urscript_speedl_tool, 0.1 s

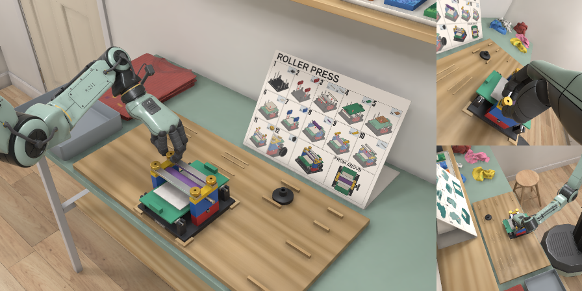R -158 816 1002, 8 99 -6, 76 -10 -65, 18, tips 16 38 148, 32 73 149, 8 76 150, -14 51 68. Base. Camera 965, -3 62 78, 100 4 0

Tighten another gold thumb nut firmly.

speedl(in_tool([0.000, 0.000, 0.000, 0.00, 0.00, 0.00]), a=5)
rq_move(211)
set_thumb([0.003, -0.015, 0.000])
set_index([0.000, 0.013, 0.000])
set_middle([0.004, 0.023, -0.001])
set_ring([0.000, 0.000, 0.000])
set_base([0.000, 0.000, 0.00])
